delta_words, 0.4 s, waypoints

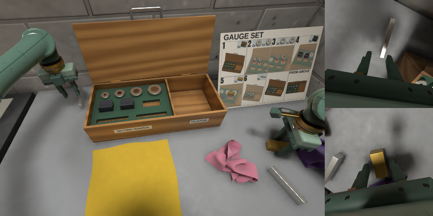R 406 487 244, 0 100 0, 22 0 98, 46. L -369 442 449, 1 100 -1, 96 0 29, 36. Base. Head 0 50. Camera 520, 0 77 64, 100 0 0

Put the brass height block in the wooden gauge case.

R right 1 down 6 tipaway 0 L right 0 B500500500
